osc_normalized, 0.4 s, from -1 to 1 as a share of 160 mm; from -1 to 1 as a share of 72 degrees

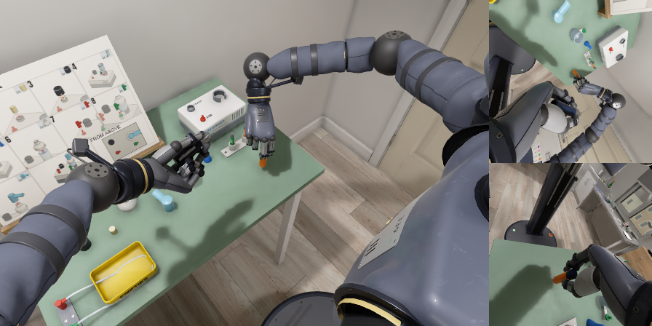R 486 -174 85, -1 5 -100, -76 65 4, 12, tips 16 31 125, 24 58 125, 6 58 125, -10 43 56, -22 42 51. L 479 40 304, -2 -99 12, 3 12 99, 12, tips 15 -32 124, 24 -60 125, 6 -58 125, -10 -43 56, -22 -42 51. Base. Camera 136 288 786, 41 -45 -80, -73 -68 1

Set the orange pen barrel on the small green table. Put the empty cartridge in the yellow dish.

[0.001, 0.002, -0.102, -0.035, 0.001, -0.083, 1.00, 0.001, -0.025, 0.010, 0.001, 0.008, 0.001, -0.001, 0.007, 0.003, 0.000, 0.000, 0.000, 0.000, 0.000, 0.000, 0.000, 0.000, 0.000, 0.000, 0.000, 0.000, 1.00, 0.000, 0.000, 0.000, 0.000, 0.000, 0.000, 0.000, 0.000, 0.000, 0.000, 0.000, 0.000, 0.000, 0.000, 0.000, 0.000, 0.000, 0.000]
